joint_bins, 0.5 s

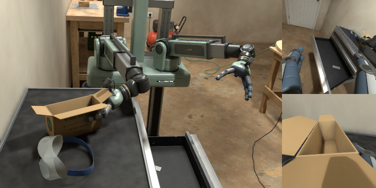R joints -9 95 196 -73 -75 171, 759 -286 1022, 42 -87 -26, -90 -44 0, 69, tips 0 -45 145, 12 41 147, -12 41 147. L joints 37 103 66 64 -79 44, 611 328 1054, 76 -53 -38, -39 -83 40, 126, tips 0 75 145, 12 -74 147, -12 -74 147. Torso joints 527. Camera 1678 -240 1575, -88 14 -46, 13 99 7

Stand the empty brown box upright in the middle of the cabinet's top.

128 128 128 128 128 128 188 128 104 129 128 150 129 128 150 129 128 128 128 128 128 128 255 128 128 128 128 128 128 128 128 128 128
